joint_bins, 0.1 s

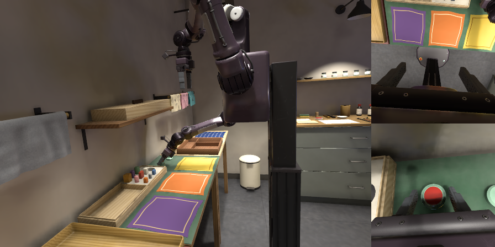R joints 15 36 -30 78 -18 -35 -126, 612 -295 34, 64 1 -77, 1 -100 0, 63. L joints 165 19 -111 117 -56 64 -165, 307 20 527, 0 0 -100, 0 -100 0, 110. Torso joints 802. Base. Camera 39 978 519, 28 -95 -17, -96 -27 -7

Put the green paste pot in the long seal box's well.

128 128 128 128 128 128 128 53 128 128 128 128 128 128 128 255 128 128 128 128
